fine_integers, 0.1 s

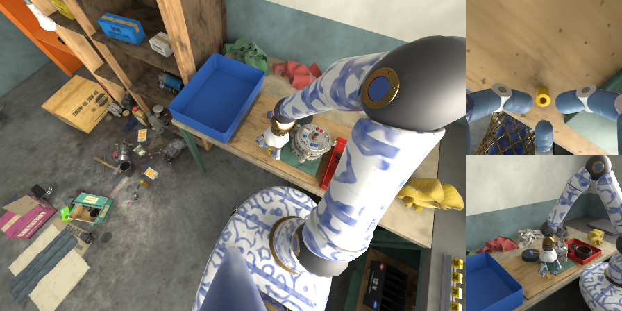R 352 197 43, 0 0 -100, 18 -98 0, 25, tips 0 -21 133, 18 10 133, -18 10 132. Base. Camera -8 179 711, 35 19 -92, 48 -88 0
35246,19712,4320,31282,2810,-4,2490,0,-2074,13268,1774,1015,13263,-1755,995,13249,0,0,0

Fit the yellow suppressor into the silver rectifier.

35027,19723,2880,31317,2814,-46,2496,0,-2034,13300,1800,1026,13278,-1782,1006,13264,2,9,3
